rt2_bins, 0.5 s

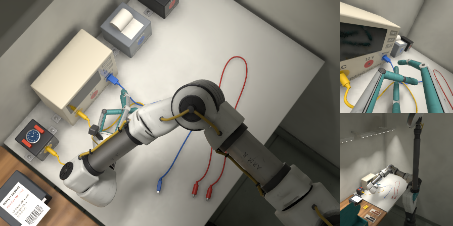R 659 -267 921, 42 -86 -30, -91 -40 -12, 38, tips 0 54 154, 10 6 199, -10 6 200. Base. Camera 289 23 2263, 16 -23 -96, -82 -57 0

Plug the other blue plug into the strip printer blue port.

0 106 138 127 164 168 177 200 128 128 128 128 128 128 128 128 128 128 128 128
